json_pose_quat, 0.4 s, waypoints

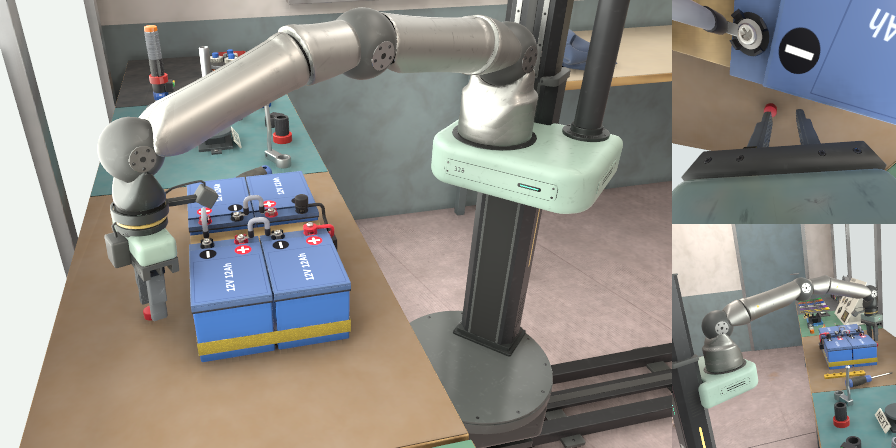R 755 -192 818, 5 -2 -100, 33 94 0, 34. Camera 1133 392 1312, -70 -51 -50, -58 81 -1
{"arm": {"position": [0.755, -0.192, 0.818], "rotation": [0.026, 0.168, 0.985, -0.006], "gripper": 0.034}}

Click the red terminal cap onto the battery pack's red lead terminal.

{"arm": {"position": [0.750, -0.203, 0.816]}}
